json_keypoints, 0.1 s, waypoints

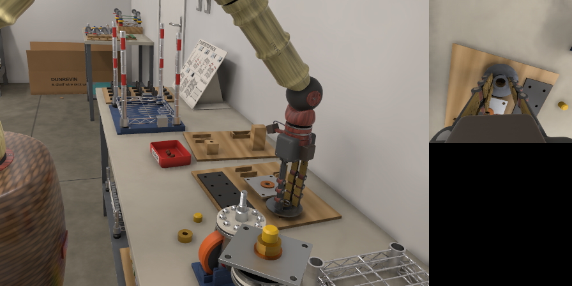R 720 127 49, -1 1 -100, -87 -49 0, 39. Base. Camera 337 -684 542, 20 90 -38, 98 -19 7
{"arm": {"points": [720.3, 126.4, 168.5, 745.2, 141.5, 48.5, 693.8, 112.9, 48.6]}, "base": [0.0, 0.0, 0.000]}

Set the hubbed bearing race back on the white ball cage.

{"arm": {"points": [720.7, 127.4, 183.3, 742.9, 140.1, 63.1, 696.7, 114.4, 63.5]}, "base": [0.6, 0.2, 0.000]}
